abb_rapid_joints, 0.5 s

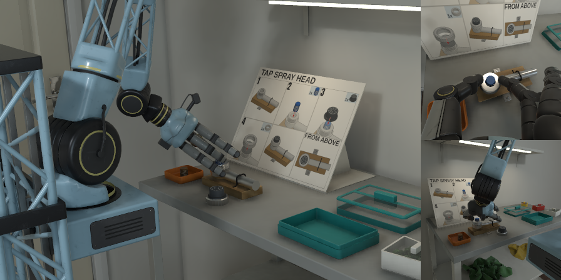R joints -15 25 35 142 -101 57 -119, 531 222 88, 72 -23 -66, -27 -96 5, 30, tips 0 -28 176, 30 114 166, 0 26 178, -30 116 165. Torso joints 468. Camera -428 -1311 628, 51 82 -27, 84 -54 -5
MoveAbsJ [-15.0,24.9,34.9,142.1,-101.3,56.9,-119.2], vmax, fine, tool0;
g_MoveTo 30.3;
Set_thumb [0.0,-28.0,175.6];
Set_index [30.3,114.1,165.8];
Set_middle [0.0,25.6,177.8];
Set_ring [-30.3,115.5,164.6];
Set_torso [468.1];

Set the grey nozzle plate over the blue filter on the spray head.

MoveAbsJ [-13.8,19.2,37.6,141.9,-80.1,59.2,-122.1], vmax, fine, tool0;
g_MoveTo 49.4;
Set_thumb [0.0,-37.0,175.6];
Set_index [30.3,124.1,157.7];
Set_middle [0.0,34.6,177.8];
Set_ring [-30.3,122.6,158.5];
